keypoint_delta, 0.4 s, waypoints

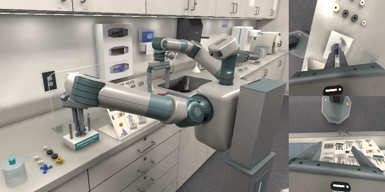R 86 380 1208, 0 100 0, -78 0 -62, 128. L -334 526 980, 0 100 0, -98 0 18, 14. Base. Camera 615, 0 34 94, 100 0 0

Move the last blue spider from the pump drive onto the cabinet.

R500500500500500500500500500 L500469499505501500493501502
